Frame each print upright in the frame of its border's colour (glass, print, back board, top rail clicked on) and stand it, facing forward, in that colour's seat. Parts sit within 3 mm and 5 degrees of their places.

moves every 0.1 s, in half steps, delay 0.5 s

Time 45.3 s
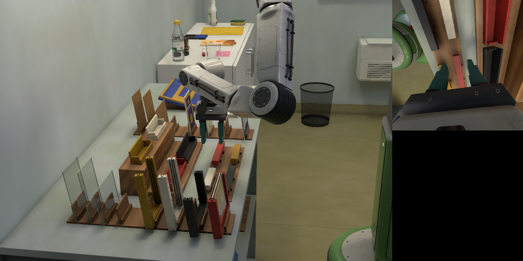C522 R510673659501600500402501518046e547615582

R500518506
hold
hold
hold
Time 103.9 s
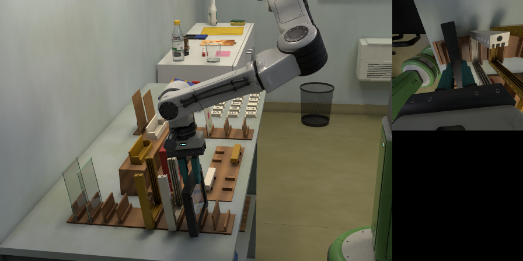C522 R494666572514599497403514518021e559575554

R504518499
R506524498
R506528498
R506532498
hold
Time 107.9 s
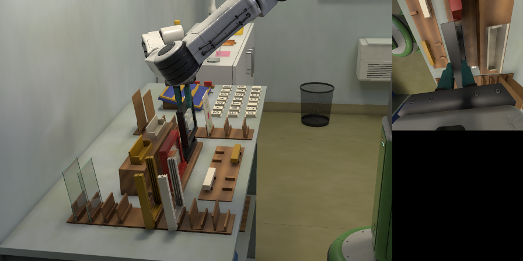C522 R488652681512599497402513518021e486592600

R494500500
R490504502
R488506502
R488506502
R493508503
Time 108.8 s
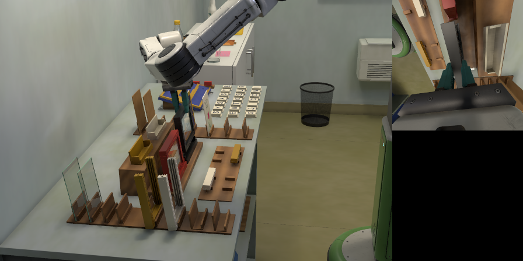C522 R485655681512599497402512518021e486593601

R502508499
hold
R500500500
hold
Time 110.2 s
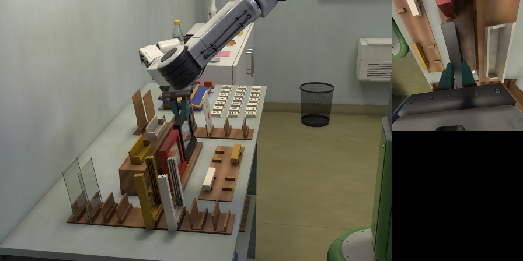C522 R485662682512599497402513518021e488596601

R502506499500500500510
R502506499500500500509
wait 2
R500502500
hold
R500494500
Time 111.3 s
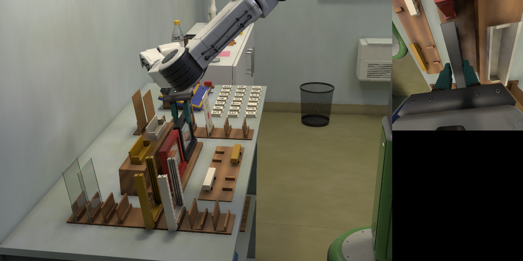C522 R485665681512599497402513518030e488597601

R461448455
R447454434
R440462420
R437470413
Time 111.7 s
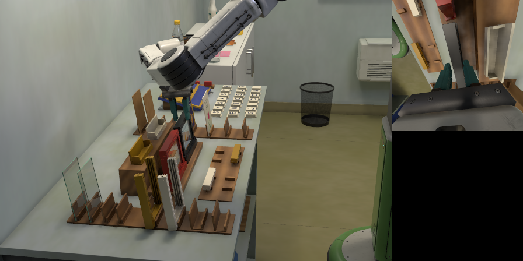C522 R485660681512599497402513518030e487596601

R435476409
R433480408e523458448
R435482407e522460455
R435484407499500498500e520466462
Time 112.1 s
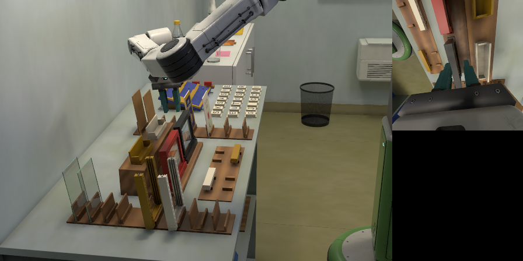C522 R476650671512599497402512518030e488588594

R435486407e518472469
R435488407e516474475
R435488407e511472479
R435488407
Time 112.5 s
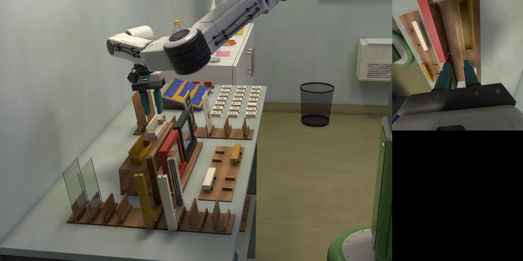C522 R462645651512599498402513518030e493580581

R435490407
R437494406
R437498406
R437506406500500500500
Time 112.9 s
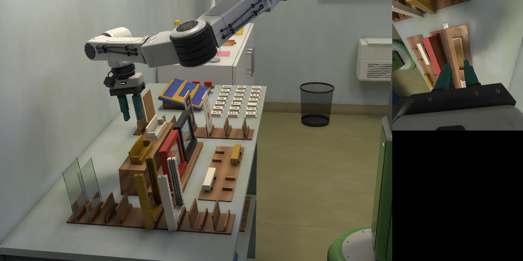C522 R449642631514599498403514518030e497573574

R437518406e477494517
R446532414e474498521
R456546425498500501500
R470556445
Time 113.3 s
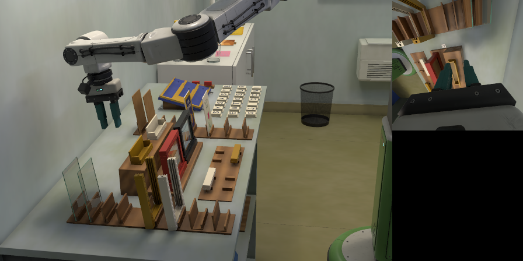C522 R435641611514599498403514518030e498569572

R487556471
R498548488
R503540497
R504532499
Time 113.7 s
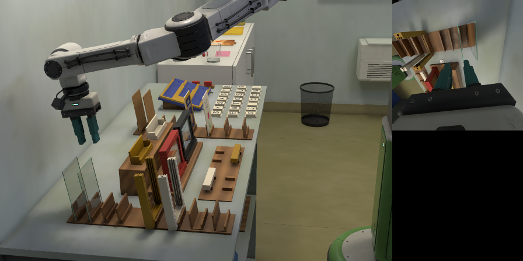C522 R423645592514599498403515518030e494568575

R504526500
R503516501
hold
hold
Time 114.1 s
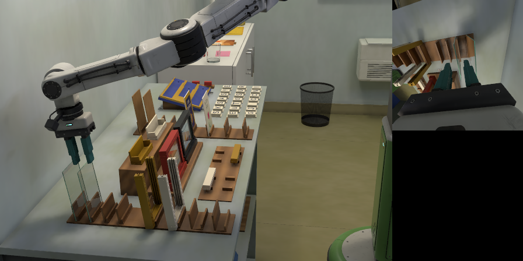C522 R421656586514599498403515518030e491573580

R500500500
hold
R500500500500500500496
hold
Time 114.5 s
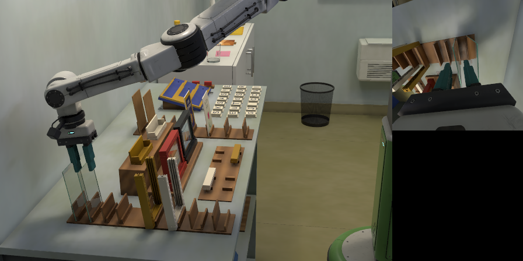C522 R421661586514599497403514518030e491576581

hold
hold
R503498501500500500496
hold
R500498500500500500496
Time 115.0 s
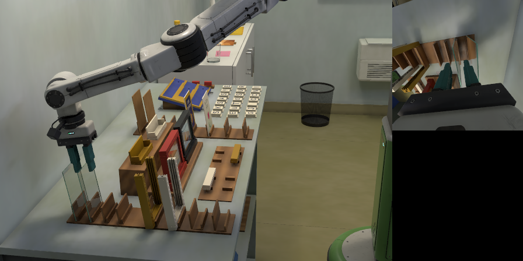C522 R421661585514599497403514518030e491577581

R499500498
R500500500500500500496
hold
R500498500500500500496
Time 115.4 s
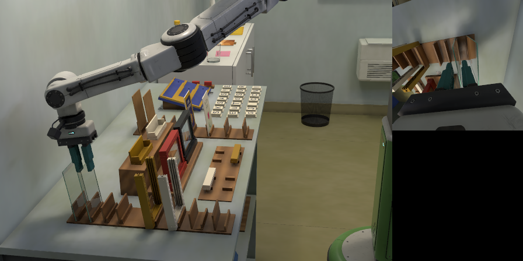C522 R421661586514599497403514518022e491577581

hold
R500500500500500500497
hold
R501500502500500500497
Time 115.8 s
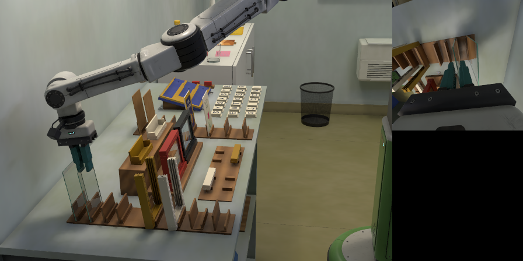C522 R421661585514599497403514518014e491577581

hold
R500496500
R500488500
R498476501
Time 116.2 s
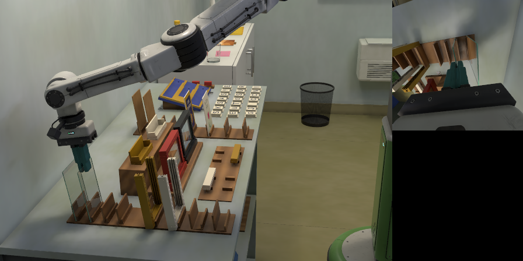C522 R421661585514599497403514518004e491577581

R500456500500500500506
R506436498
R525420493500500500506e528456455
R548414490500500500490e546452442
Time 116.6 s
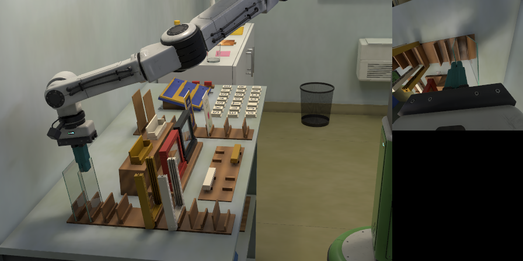C522 R421661586514599497403515518001e491577581

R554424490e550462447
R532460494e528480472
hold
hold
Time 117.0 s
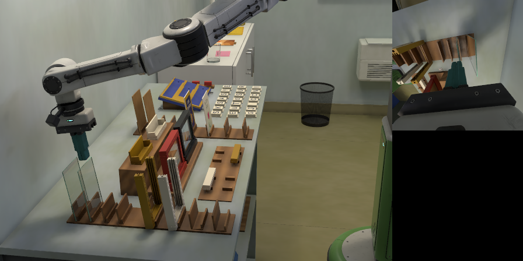C522 R422650586514599497403514518000e492573578

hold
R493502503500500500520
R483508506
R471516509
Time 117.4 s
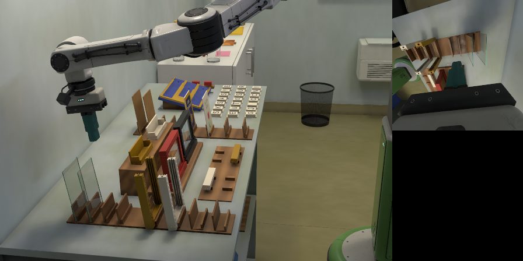C522 R430638584514599497403514518000e501565568

R466522511
R468532510499500498500
R472540506
R482546505
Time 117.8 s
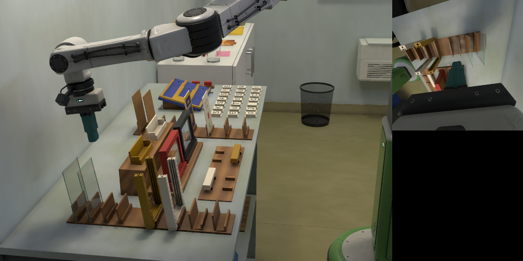C522 R429638584514599497403514518000e501565569

R493546503
R500542500
R504540499
R506534498
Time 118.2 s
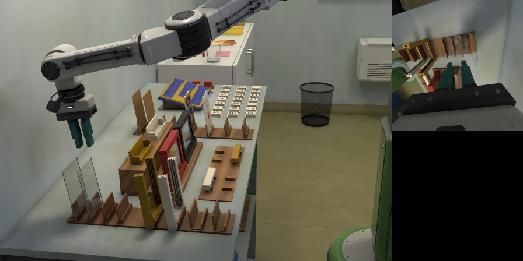C522 R422644586515599497403515518020e494568575

R506530500
R504524500
R502518499
R502510499
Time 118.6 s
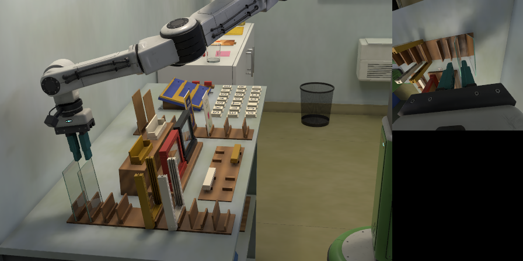C522 R421654586515599497403515518020e491573579

hold
hold
hold
R500498500500500500496
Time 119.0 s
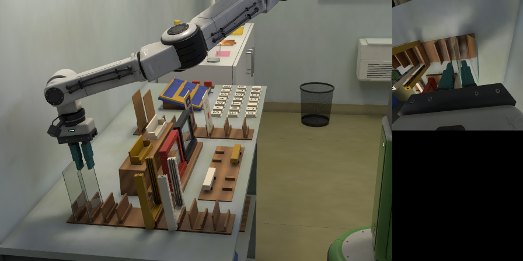C522 R422660586515599497403515518020e491576581

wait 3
R500500500500500500496
hold
R501500502500500500497
hold
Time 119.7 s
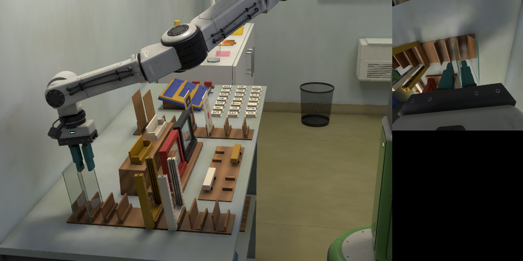C522 R422661586515599497403515518020e491577581

R502498499500500500497
hold
R500498500500500500497
hold
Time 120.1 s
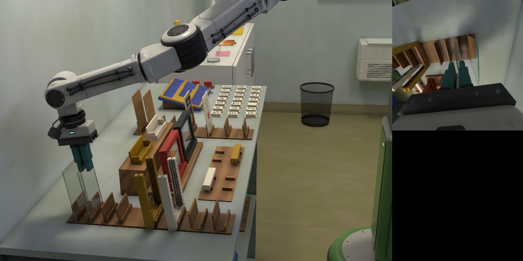C522 R422661586515599497403515518012e491577581

R500494500e496492500
R498484501500500500506e496484495
R500466500
R502446499
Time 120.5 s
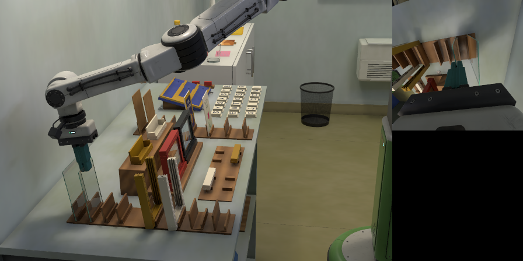C522 R422661586515599497403515518002e491577581

R516426496
R534412494
R553408488
R565410486e563454440
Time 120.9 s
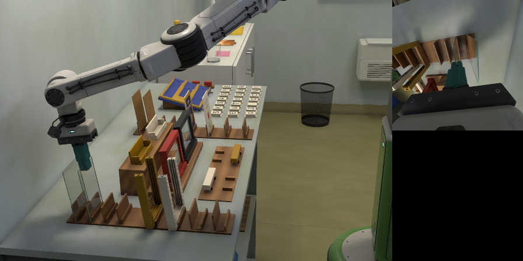C522 R421660586514599497403515518001e491575581

R573416485e568452442
R578418485e572456447
R580422485502500499500
R582424484
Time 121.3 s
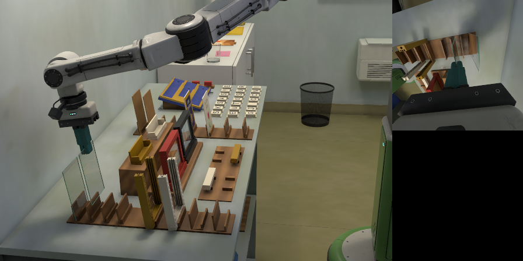C522 R425646586514599497403515518001e496569573

R587432482500500500500
R590444483
R587464482
R583490483
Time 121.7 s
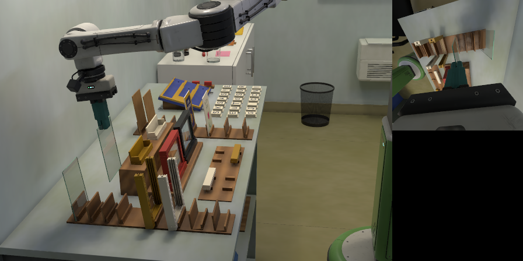C522 R440628583514599497403514518001e510559561

R570514486
R552532491
R530538495
R514530497
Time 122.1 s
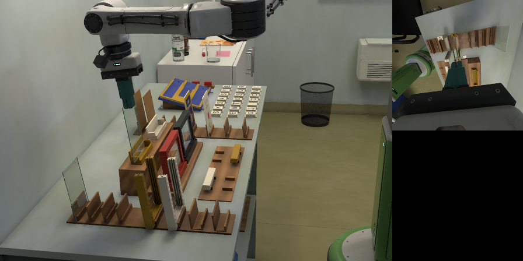C522 R458613579513599497403514518001e527553553

R506520498
hold
hold
hold
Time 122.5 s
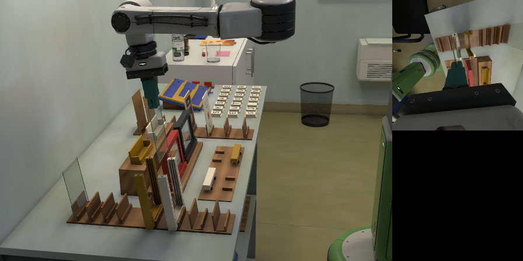C522 R472615577513599497403514518001e542555551

R500504500
R500508500
R500510500
R500508500
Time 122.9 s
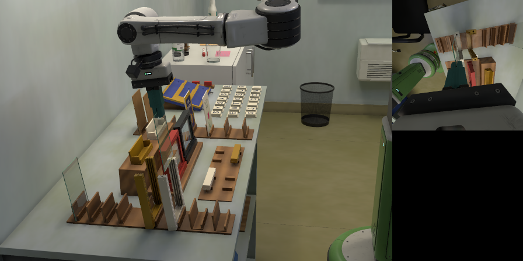C522 R474620576514599497403514518001e544558551

R502510499
R503510501
R503508501
R500506500
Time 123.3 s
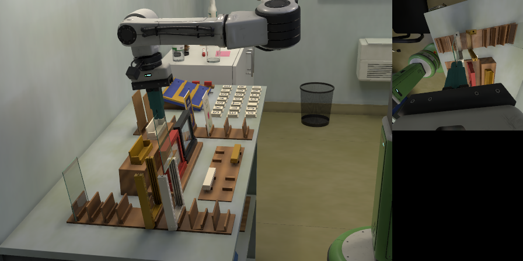C522 R474621576514599497403514518001e544559551

R500504500
hold
hold
hold
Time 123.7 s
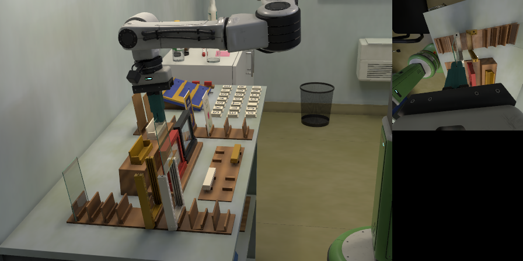C522 R474623576514599497403514518001e544560551

R502514499
R504532499
R508554499
R511570500
R512578498e512536508
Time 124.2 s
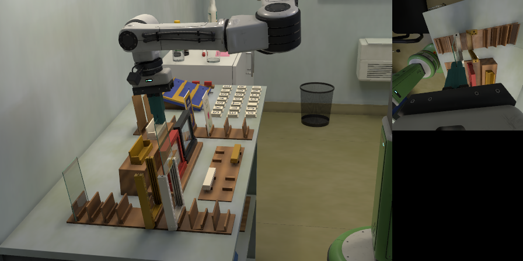C522 R474624576514599497403514518001e544561551

R512578498e510534509
R512578498e508536510
R511576500
R508560499
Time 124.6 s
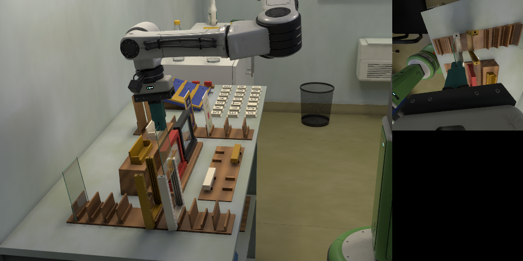C522 R475631576514599497403514518001e545564552

R506540500
R504524500
R502512499
hold
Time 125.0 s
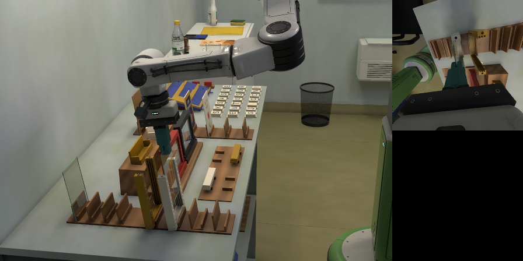C522 R478648576514599497403514518001e547573554

hold
R500500500500500500519
hold
hold
